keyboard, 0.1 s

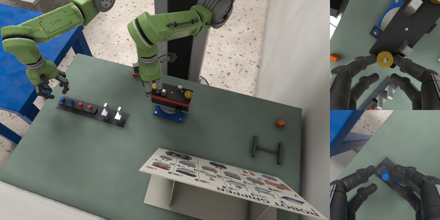R -416 724 485, 0 100 0, 88 0 47, 29, tips 19 -23 146, 18 22 146, -18 22 147, -18 -23 147. L -53 675 465, 0 100 0, 31 0 -95, 25, tips 19 20 147, 18 -21 148, -18 -18 147, -18 18 147. Base. Camera 1603, 0 88 48, 100 1 0

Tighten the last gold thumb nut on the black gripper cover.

L> w4 e11 x16 thumb 0 -6 -2 index 0 6 -4 middle 0 7 -3 ring 0 -7 -3
